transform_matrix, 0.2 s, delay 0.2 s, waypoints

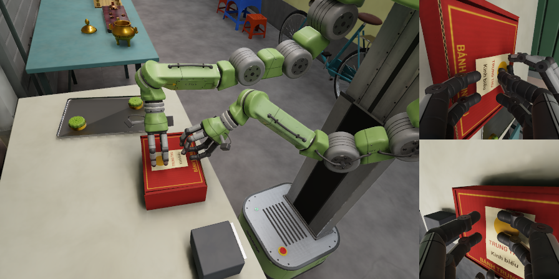R 682 -110 108, 11 54 -84, -15 -82 -55, 23, tips 18 -20 147, 18 20 146, -18 20 146, -18 -19 147. L 588 -108 122, 73 -13 -67, 66 -12 75, 22, tips 19 19 147, 18 -19 146, -18 -20 146, -18 19 146. Base. Camera 803 413 722, -35 -63 -69, -91 41 9
right matrix: 0.983 -0.148 0.105 0.682 -0.182 -0.823 0.538 -0.110 0.007 -0.548 -0.836 0.108; gripper: 0.023; thumb: 0.018 -0.020 0.147; index: 0.018 0.020 0.146; middle: -0.018 0.020 0.146; ring: -0.018 -0.019 0.147
left matrix: 0.180 0.655 0.734 0.588 0.984 -0.120 -0.134 -0.108 0.001 0.746 -0.666 0.122; gripper: 0.022; thumb: 0.019 0.019 0.147; index: 0.018 -0.019 0.146; middle: -0.018 -0.020 0.146; ring: -0.018 0.019 0.146
base: 0.000 0.000 0.000

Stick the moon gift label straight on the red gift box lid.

right matrix: 0.984 -0.151 0.099 0.681 -0.180 -0.823 0.538 -0.113 0.000 -0.547 -0.837 0.102; gripper: 0.031; index: 0.018 0.028 0.148; middle: -0.018 0.032 0.149
left matrix: 0.179 0.657 0.732 0.557 0.984 -0.121 -0.132 -0.103 0.002 0.744 -0.668 0.134; gripper: 0.023; thumb: 0.019 0.018 0.147
